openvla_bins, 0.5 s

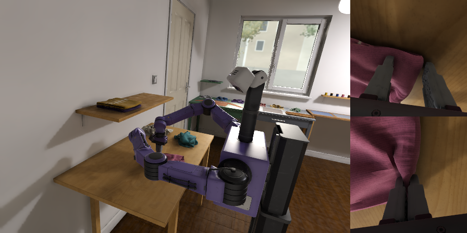R -109 244 1269, -7 95 29, -92 -17 34, 7. L -170 276 1157, 19 81 56, -93 -4 37, 43. Base. Camera 638, 7 -95 -29

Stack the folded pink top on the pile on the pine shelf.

128 128 128 128 128 128 14 130 129 127 128 128 128 90 128 128 128
